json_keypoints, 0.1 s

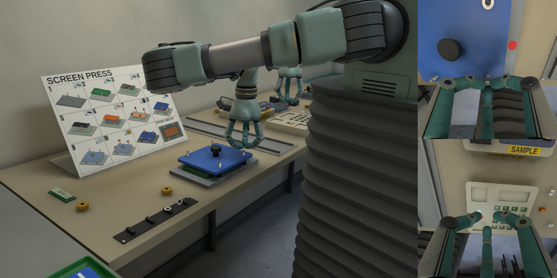R 542 -212 920, 0 0 -100, -24 -97 0, 25, tips 0 -20 147, 18 10 147, -18 10 146. L 358 181 866, -1 0 -100, 67 -74 -1, 8, tips 0 14 133, 10 -7 133, -9 -5 131. Base. Camera -328 826 1229, 75 -57 -34, -60 -80 0
{"right": {"points": [541.6, -213.0, 1039.6, 547.0, -190.5, 919.7, 536.3, -234.3, 919.5], "thumb": [0.0, -20.4, 146.7], "index": [18.2, 10.4, 147.1], "middle": [-17.8, 9.7, 146.5]}, "left": {"points": [359.0, 180.7, 985.6, 367.8, 170.6, 865.5, 348.7, 191.7, 865.7], "thumb": [0.0, 13.9, 132.7], "index": [9.7, -6.9, 133.0], "middle": [-9.5, -5.3, 130.7]}, "base": [0.0, 0.0, 0.000]}

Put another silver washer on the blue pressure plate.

{"right": {"points": [541.6, -212.8, 1039.7, 546.9, -190.2, 919.8, 536.2, -234.1, 919.6], "thumb": [0.0, -19.7, 146.6], "index": [17.9, 9.8, 147.1], "middle": [-17.9, 9.5, 146.5]}, "left": {"points": [358.6, 181.9, 975.4, 367.2, 172.2, 855.4, 350.0, 191.2, 855.4], "thumb": [0.0, 11.6, 131.0], "index": [8.3, -4.2, 131.8], "middle": [-9.8, -5.3, 130.9]}, "base": [-0.1, 0.1, 0.000]}
